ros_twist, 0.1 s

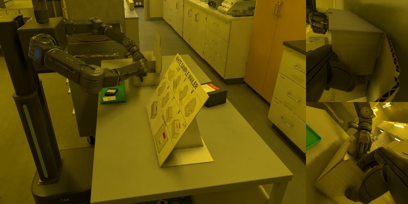R 528 -62 54, 12 40 -91, 4 91 41, 21, tips 12 17 104, 19 50 105, 5 50 105, -9 35 51, -18 34 46. L 579 149 26, 65 -13 -74, 13 99 -6, 0, tips 13 -35 104, 20 -44 106, 5 -44 105, -9 -36 47, -18 -35 43. Base. Camera 404 -1365 621, 12 86 -49, 99 -15 -2

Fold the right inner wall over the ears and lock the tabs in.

right_twist: {linear: {x: 0.001, y: -0.004, z: -0.003}, angular: {x: 0.00, y: 0.00, z: 0.00}}
right_gripper: {position: 0.005}
right_thumb: {thumb_x: 0.000, thumb_y: 0.000, thumb_z: 0.000}
right_index: {index_x: 0.000, index_y: 0.000, index_z: 0.000}
right_middle: {middle_x: 0.000, middle_y: 0.000, middle_z: 0.000}
right_ring: {ring_x: 0.000, ring_y: 0.000, ring_z: 0.000}
right_little: {little_x: -0.001, little_y: 0.010, little_z: -0.012}
left_twist: {linear: {x: 0.000, y: 0.000, z: 0.000}, angular: {x: 0.00, y: 0.00, z: 0.00}}
left_gripper: {position: 0.000}
left_thumb: {thumb_x: 0.000, thumb_y: 0.000, thumb_z: 0.000}
left_index: {index_x: 0.000, index_y: 0.000, index_z: 0.000}
left_middle: {middle_x: 0.000, middle_y: 0.000, middle_z: 0.000}
left_ring: {ring_x: 0.000, ring_y: 0.000, ring_z: 0.000}
left_little: {little_x: 0.000, little_y: 0.000, little_z: 0.000}
cmd_vel: {linear: {x: 0.000, y: 0.000}, angular: {z: 0.00}}
